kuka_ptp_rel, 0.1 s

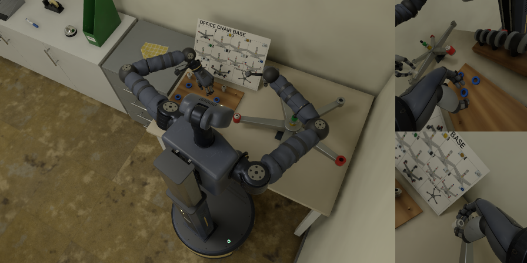R joints 87 15 -85 90 -120 68 -132, 578 65 929, 0 0 -100, 86 51 0, 20, tips 15 30 124, 23 64 125, 6 65 125, -10 42 56, -22 42 51. L joints 67 83 -75 113 120 -71 -73, 380 312 872, 0 0 -100, 9 100 0, 35, tips 15 -22 124, 24 -72 125, 6 -72 126, -10 -40 66, -21 -40 59. Torso joints 618. Base. Camera -302 -423 2300, 29 37 -88, 65 -76 -11

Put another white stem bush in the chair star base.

R: PTP_REL {A1 0.40, A2 2.48, A3 0.15, A4 0.32, A5 -0.36, A6 0.64, A7 1.38}
R: GRIP(4.8)
L: GRIP(34.9)
